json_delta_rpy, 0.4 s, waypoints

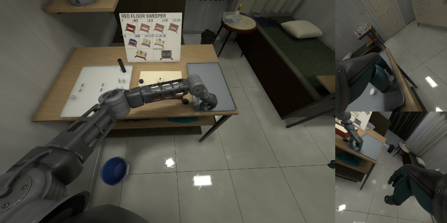R 451 -408 1076, 0 0 -100, 95 30 0, 36, tips 15 21 124, 24 72 126, 6 72 125, -10 41 66. L 622 -5 864, 0 -1 -100, -52 86 -1, 18, tips 15 -24 124, 15 -70 126, 6 -43 74, -10 -40 66. Base. Head 29 61. Camera 217 32 1444, 42 23 -88, 49 -87 0

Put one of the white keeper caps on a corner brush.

{"right": {"position": {"x": -0.1, "y": 0.2, "z": -0.1}, "grip": 0.38, "thumb": {"thumb_x": -0.4, "thumb_y": -0.8, "thumb_z": 0.3}, "index": {"index_x": 0.0, "index_y": -0.1, "index_z": 0.0}, "middle": {"middle_x": 0.1, "middle_y": 0.5, "middle_z": 0.0}, "ring": {"ring_x": 0.0, "ring_y": -0.1, "ring_z": -0.5}}, "left": {"position": {"x": 0.2, "y": 0.1, "z": 0.2}, "grip": 0.05, "thumb": {"thumb_x": 0.0, "thumb_y": -9.1, "thumb_z": 0.1}, "index": {"index_x": 0.4, "index_y": 11.0, "index_z": 0.2}, "middle": {"middle_x": -0.5, "middle_y": 0.0, "middle_z": 0.2}, "ring": {"ring_x": -0.2, "ring_y": -0.1, "ring_z": 0.1}}}
